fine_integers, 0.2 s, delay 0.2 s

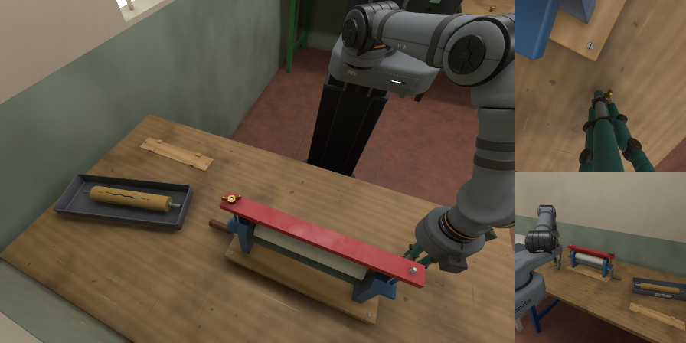R 554 273 35, 0 2 -100, -33 -94 -2, 20. Base. Camera 892 7 690, -54 -27 -80, -41 91 -2
55364,27345,3469,-30778,5278,-22,2000,0,0,0

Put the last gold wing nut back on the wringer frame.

55930,26869,11685,-30887,5006,-65,34,0,-3,-1
